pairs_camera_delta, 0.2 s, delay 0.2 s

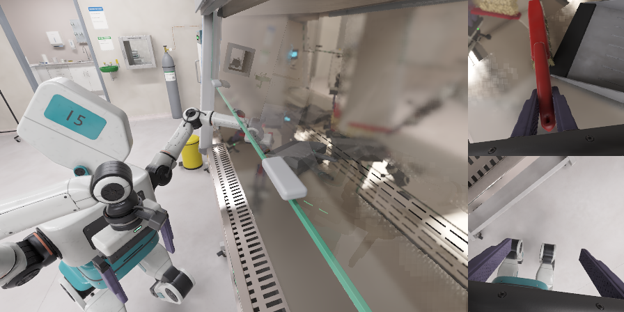R -204 270 518, 5 87 50, -53 44 -72, 128. L 154 -26 1205, 24 42 87, 94 14 -32, 23. Camera 629, -5 -87 -49

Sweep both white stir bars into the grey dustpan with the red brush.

R: position x=+0 y=+0 z=+0 | L: position x=+14 y=-4 z=-4 rotation rx=+0.8 ry=+8.4 rz=+4.8 grip=-23
